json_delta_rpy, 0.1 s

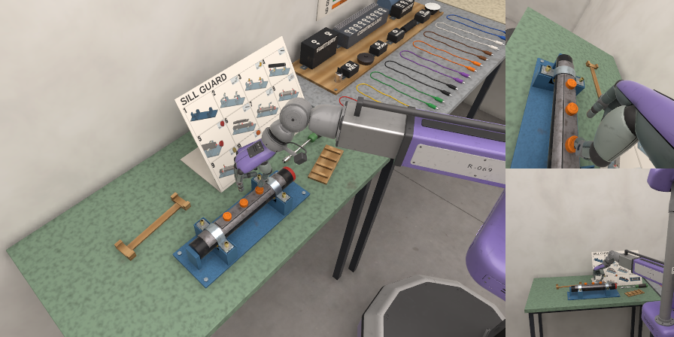R 642 341 125, 1 2 -100, 55 83 2, 17, tips 15 22 122, 15 73 123, 6 36 86, -8 31 78, -18 32 70. Base. Camera 200 811 929, 45 -48 -75, -75 -66 -2

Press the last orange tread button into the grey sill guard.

{"arm": {"position": {"x": 0.6, "y": 0.5, "z": -2.4}}}
